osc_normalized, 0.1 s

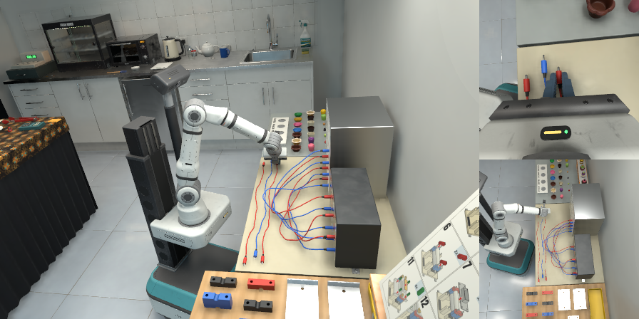R 379 341 16, -18 55 -82, 95 30 0, 11. Base. Camera 998 -1059 909, -45 75 -49, 88 46 -11

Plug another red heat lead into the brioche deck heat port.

[-0.003, 0.001, 0.025, 0.000, 0.000, 0.000, 0.99, 0.000, 0.000, 0.000]
